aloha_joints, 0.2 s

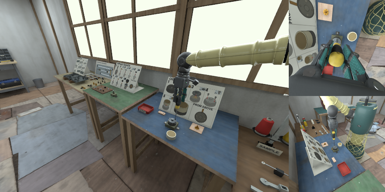R joints 139 34 48 98 -52 -78 -1, 739 -184 227, 0 0 -100, -71 71 0, 31. Torso joints 494. Base. Camera 142 4 552, 89 4 -46, 5 -100 0
[2.423, 0.602, 0.830, 1.710, -0.909, -1.356, -0.017, 0.28, 0.494, 0.000, 0.000, 0.000]

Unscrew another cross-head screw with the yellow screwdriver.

[2.484, 0.558, 0.735, 1.715, -0.838, -1.299, 0.409, 0.19, 0.494, 0.000, 0.000, 0.000]
